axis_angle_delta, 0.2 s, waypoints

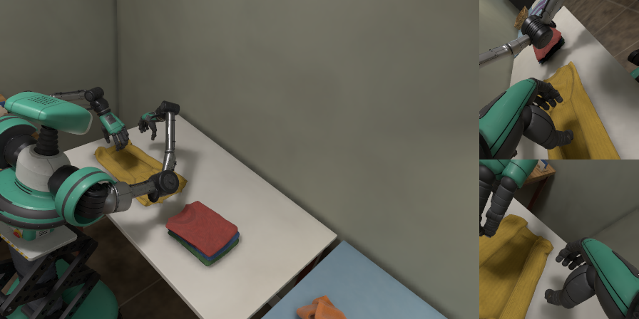R 583 1 148, 0 4 -100, 10 99 4, 52, tips 15 13 125, 21 80 125, 4 81 125, -12 81 122, -28 82 110. L 419 42 151, 9 -3 -100, 8 100 -2, 52, tips 15 -13 125, 21 -80 125, 4 -80 125, -13 -81 122, -28 -83 109. Base. Camera -484 -974 1197, 72 33 -61, 54 -82 18

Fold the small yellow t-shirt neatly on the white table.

right position: 0.4 -4.1 0.5; rotation: -0.82 0.52 0.22 0.3; thumb: 0.0 -0.1 0.0; ring: 0.0 0.0 0.0; little: 0.0 0.0 0.0
left position: -0.6 -3.2 0.5; rotation: -0.97 0.25 0.05 1.1; gripper: 5.2; thumb: 0.0 0.1 0.0; index: 0.0 0.0 0.0; middle: 0.0 -0.1 0.0; ring: 0.0 0.0 0.0; little: 0.0 0.1 0.0
base: 0.0 0.0 0.0
